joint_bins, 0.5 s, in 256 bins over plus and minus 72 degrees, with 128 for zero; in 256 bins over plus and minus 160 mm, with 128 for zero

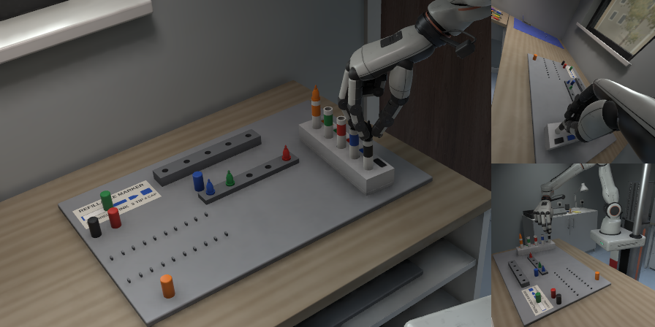R joints 13 11 113 -108 -72 94, 555 55 142, 0 13 -99, 42 90 12, 2, tips 21 54 176, 34 78 178, 9 78 178, -14 58 86, -30 58 78. Torso joints 510. Base. Camera -476 557 858, 80 -20 -56, -30 -95 -9

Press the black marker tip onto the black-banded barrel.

128 130 129 129 130 124 0 128 128 128 128 128 128 128 128 128 128 129 125 127 129 124 128 128 128 128
